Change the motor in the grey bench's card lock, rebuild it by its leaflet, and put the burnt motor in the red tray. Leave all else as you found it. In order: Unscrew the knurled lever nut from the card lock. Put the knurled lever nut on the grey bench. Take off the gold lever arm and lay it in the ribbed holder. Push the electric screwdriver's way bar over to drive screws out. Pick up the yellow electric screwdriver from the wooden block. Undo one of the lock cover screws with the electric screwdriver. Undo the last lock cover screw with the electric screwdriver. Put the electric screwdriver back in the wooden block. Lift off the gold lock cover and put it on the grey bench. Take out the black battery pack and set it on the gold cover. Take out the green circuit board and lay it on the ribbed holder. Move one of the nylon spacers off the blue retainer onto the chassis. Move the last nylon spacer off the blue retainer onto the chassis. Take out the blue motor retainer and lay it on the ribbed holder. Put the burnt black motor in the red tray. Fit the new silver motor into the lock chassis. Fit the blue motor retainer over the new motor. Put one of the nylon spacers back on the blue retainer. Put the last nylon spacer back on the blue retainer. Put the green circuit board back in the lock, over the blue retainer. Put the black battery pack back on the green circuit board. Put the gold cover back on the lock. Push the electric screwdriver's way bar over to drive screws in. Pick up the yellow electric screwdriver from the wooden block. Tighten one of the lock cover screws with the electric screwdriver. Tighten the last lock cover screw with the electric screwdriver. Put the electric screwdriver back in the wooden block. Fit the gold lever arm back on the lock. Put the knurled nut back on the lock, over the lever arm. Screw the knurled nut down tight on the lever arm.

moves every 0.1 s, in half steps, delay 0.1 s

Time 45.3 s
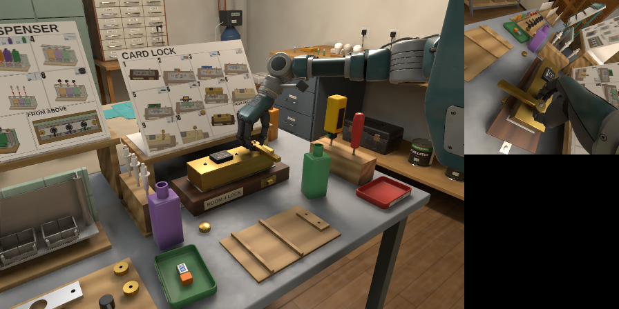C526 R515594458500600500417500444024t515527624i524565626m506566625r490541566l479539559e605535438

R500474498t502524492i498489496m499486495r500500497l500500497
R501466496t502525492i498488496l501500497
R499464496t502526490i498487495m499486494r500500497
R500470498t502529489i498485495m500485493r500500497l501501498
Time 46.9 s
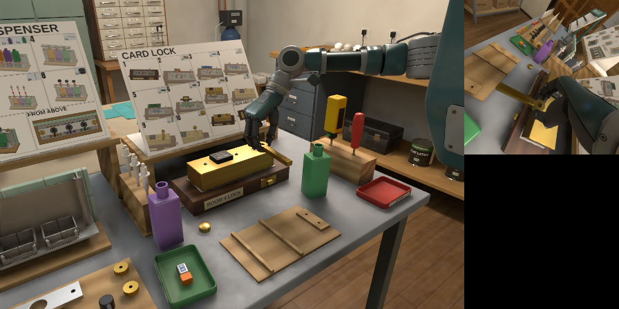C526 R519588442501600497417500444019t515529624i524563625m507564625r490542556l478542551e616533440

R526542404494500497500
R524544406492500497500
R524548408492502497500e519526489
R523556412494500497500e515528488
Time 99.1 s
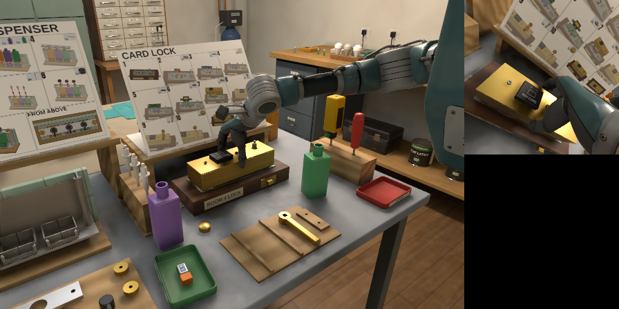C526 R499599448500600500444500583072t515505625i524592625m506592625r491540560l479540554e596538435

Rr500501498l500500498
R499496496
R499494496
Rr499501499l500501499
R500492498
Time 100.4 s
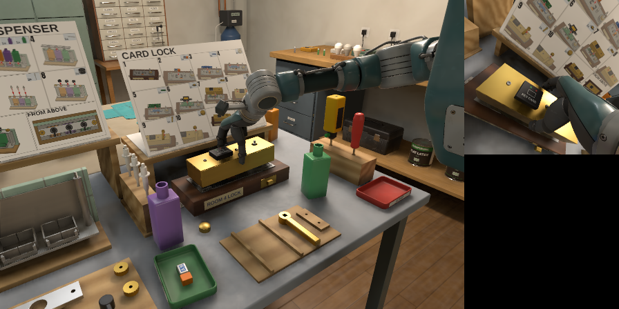C526 R499596448500600500445500583072t515505625i524592626m506592625r490542556l478542551e596536435

hold
R500472498
R500444498
R500412498
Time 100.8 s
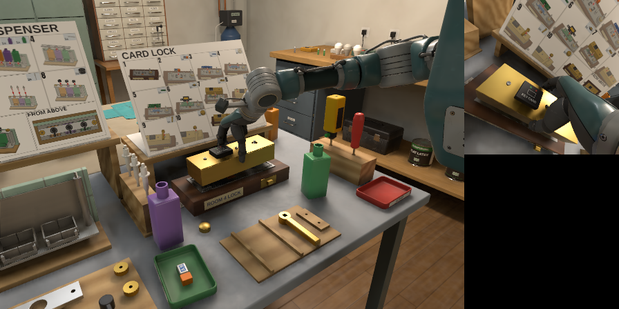C526 R499593448500600500445500583072t515505625i524592626m506592625r490542556l478542551e596536436

R501400494e502450514
R506392483e502446514
R514404466e506454511
R528454438t501536495r500501499e511484507
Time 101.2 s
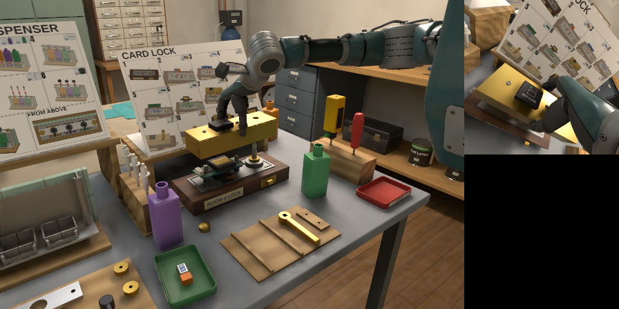C526 R500573446500600500444500583072t515505625i524592626m506592625r490542556l478542551e597526439

R538508418e516512502
R541554412e514536496
R536570421e511544492
R531586429e509552489
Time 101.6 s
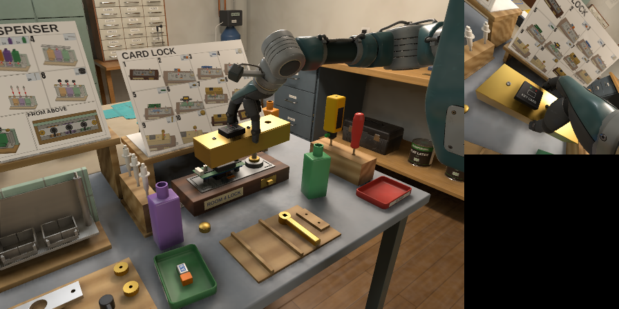C526 R507576431500600500444499583072t514505625i524592626m506592625r490543556l478542551e600527439

R526592438498500500500e506554485
R520598449e504556481
R515600462e505556479
R509592477e506548481
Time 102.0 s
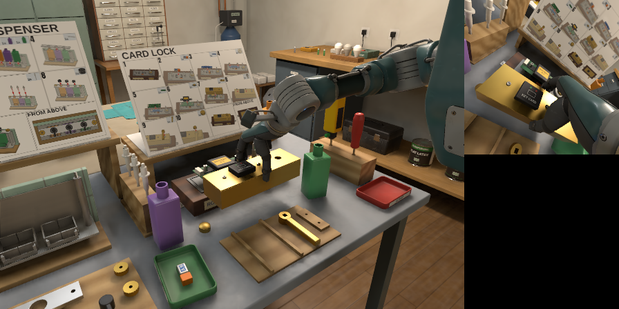C526 R512596419500600500445500583072t514505625i524591626m506592625r490543556l478542551e601538436

R504576487e502538484
R501550494e500524488
R501530496e501514492
R499510496
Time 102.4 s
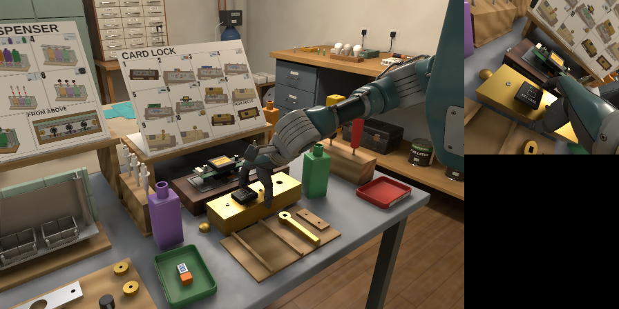C526 R513610417500600500444500583072t514505625i524591626m506592625r490543556l478542551e602546433

R500502498
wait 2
R500500498t501519499i499491500m500490499
Rt500501500i500500501m500500501
Rt500499500i500501500m500501500
Rt500499500i500502500m500502500
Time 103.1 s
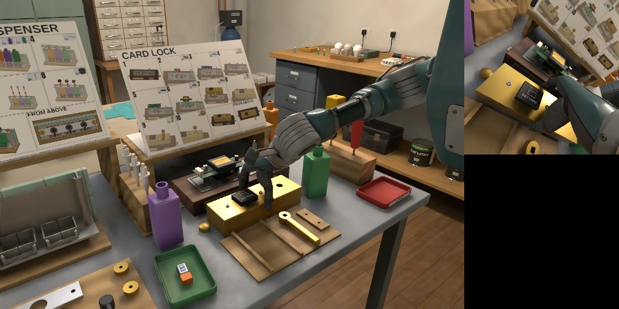C526 R513611417500600500444500583074t514503625i524593626m506593625r490543556l478542551e602547432

Rt500499500i500502500m500502500
Rt500498500i500503500m500502500
Rt500491500i500506500m500506500r500499504l500499503
Rt501493500i500504500m500504500r500499503
Ri500502500r500498507l501498506
Rr500499504l500499503
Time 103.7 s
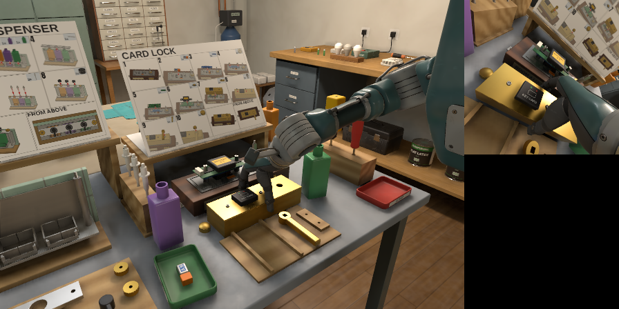C526 R513612417500600500444500583089t514495625i524599626m506599625r490542558l478541553e602547432

hold
Rr500500502l500500502
R498488498
R500470498r500500502
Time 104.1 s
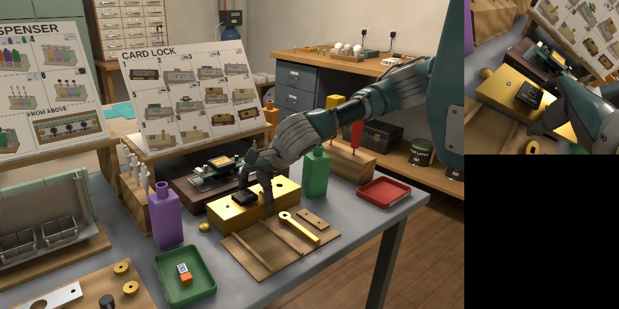C526 R513611417500600500445500583089t515494624i524599626m506599625r490541563l478540557e602547432

R500456498r500500502l500500502
R500454498
R500464498
R499480496r500499501
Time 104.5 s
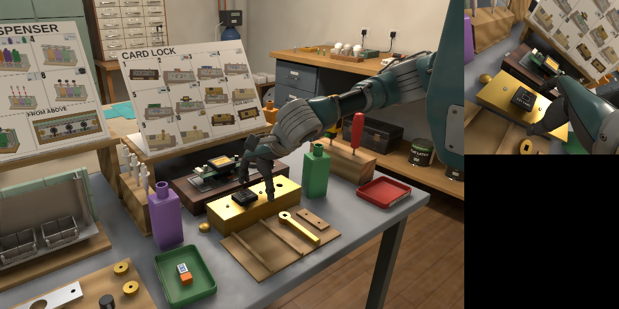C526 R513603418499600500445500583089t515494624i524599626m506599625r490541565l478540559e602544434

R499496496
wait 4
R500500498
hold
hold
R496482503t500505500i500496500m500495500e495484507
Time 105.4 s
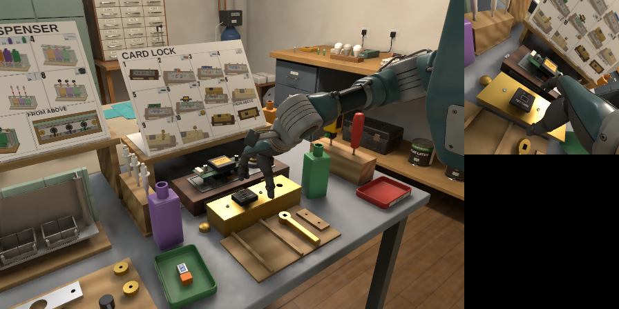C526 R513602417500600500444500583089t515494624i524599626m506599625r490540566l478540559e602544434

R489464509i500491500
R472454530i500497500m500495500
R454458548t500504500i500497500m500495500
R442466564t499500500i500502500m500499500
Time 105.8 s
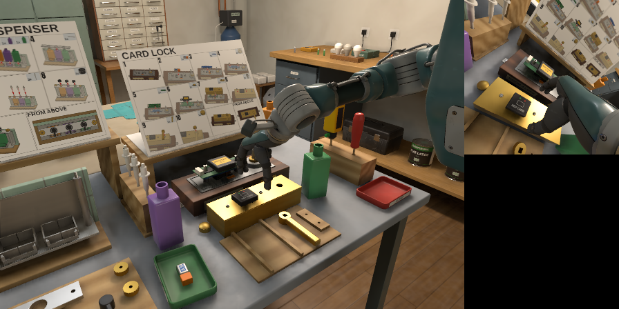C526 R511596420500600500445500583079t515499625i524592626m506594625r490540566l478540559e601540435

R436480569t500513501i500494500m500494500r500500499l501500499e464474499
R435492571t500501500i500500499m500499500r499500500l501499501
R438500567502500500500t500506500i500499500m500496500l501500500
R452516551t501521498i499490500m500489499r500501498l500500499
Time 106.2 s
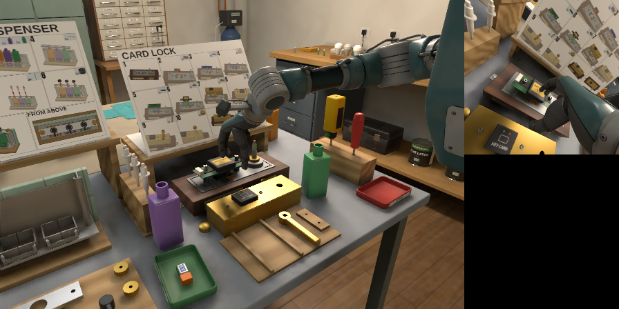C526 R498592435500600499445501583068t515507625i524590626m506589625r490540566l479539559e593535435

R470530532t500498499i500499500m500501500r500501500l500500501
R486534514l500500501
R496528503r500500501
R500516498t500494500
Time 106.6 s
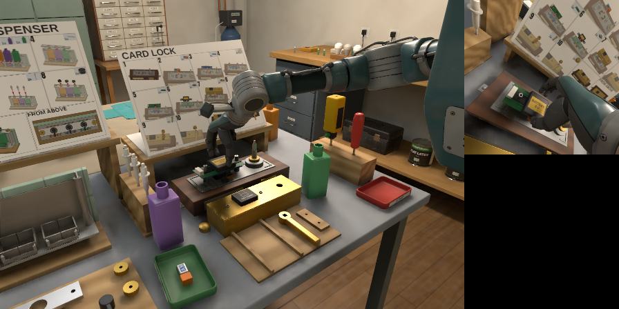C526 R491597443501600499444501583063t515509625i523588626m506588625r490541565l479539560e588537432

hold
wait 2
Rt500503500i500497500m500497500
R499500496t500509500i500492500m500492500
Rt500512500i500488500m500488500
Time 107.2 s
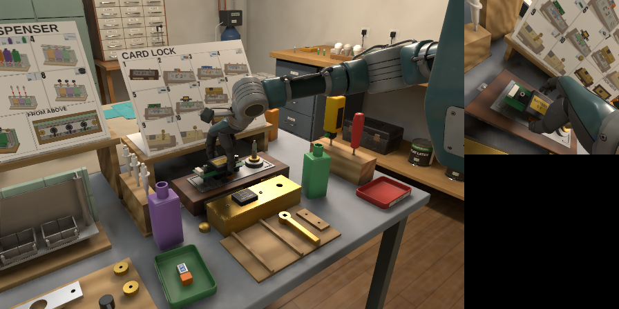C526 R491599443500600500445500583071t515504624i524590625m506590625r490541566l479539560e588538432

Rt500502500i500498500m500497500
R500500498t500504500i500499500m500498500l500500499
Rt500509499i500497500m500497499r500500497l500500497
Rt501515499i500492500m500493499l501500497
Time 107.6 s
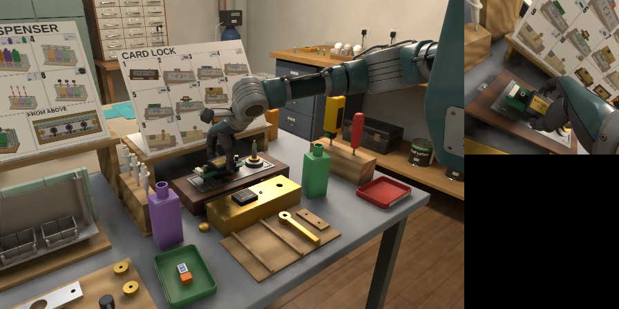C526 R491599443500600500445500583056t515511625i524583625m506583625r490541566l478539559e588538432

Rr500500497
R500498498t501514498i499491499m500491498r500500497l501501498
Rl501500498
R500490498t501515498m500492499r500500497l500500498
R500480498r500500497l500500498
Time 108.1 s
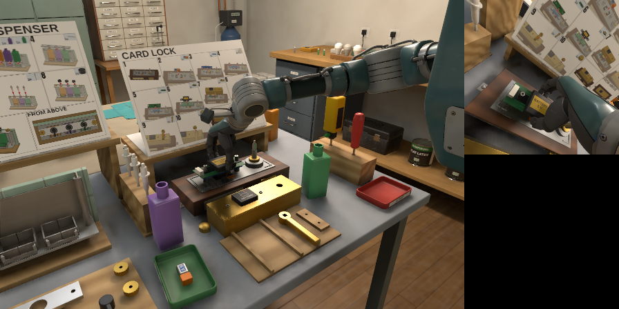C526 R491599443500600500445500583053t515513624i524581625m506581625r490540561l479540556e588538432

R499470496e499480506
R499468496i500493499r500501497l500501498
R500476498
hold
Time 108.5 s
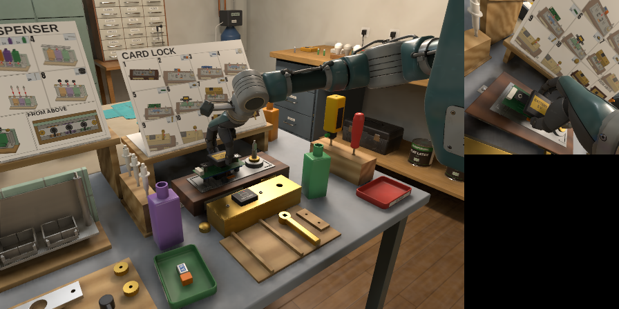C526 R491594443500600500444500583053t515513624i524581625m506581625r490541558l479540553e588535433

Rr500501499l500501498
hold
R503498496
R519488489500496500500r499501499
R538478483500490500500
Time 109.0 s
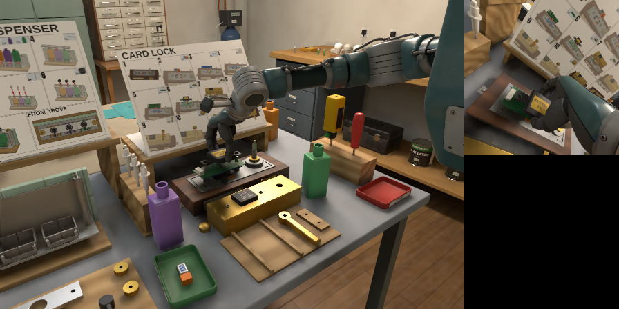C526 R491593443500600500445500583053t515513624i524581625m506581625r490542557l478541551e588534433

R567482473500482500500
R590496464500476500500
R603510458500472500500e604498523
R603518458498472500500e607498516
